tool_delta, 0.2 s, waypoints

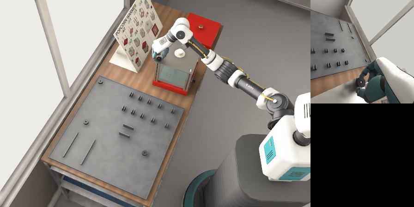R 127 1346 1085, -1 100 0, -94 -1 -35, 11, tips 13 29 124, 17 65 125, 6 45 69, -10 41 62, -22 41 56. Base. Camera 1583, 7 86 51, 100 -8 0

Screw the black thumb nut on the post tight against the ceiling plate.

R500500499500500500489t505499500i498502500m500500499r500500500l500500500 B500500500
